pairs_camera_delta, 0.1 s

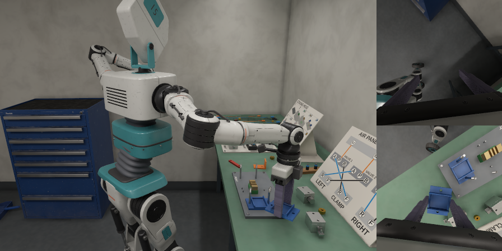R 314 272 854, 2 96 29, 65 -23 72, 68. L -238 -80 1626, 1 96 29, 60 -24 76, 128. Base. Camera 602, -2 -96 -29

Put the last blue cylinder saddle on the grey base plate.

R: position x=-6 y=-34 z=+49 rotation rx=+0.2 ry=-6.3 rz=-1.5 grip=-12 | L: position x=+0 y=+0 z=+0
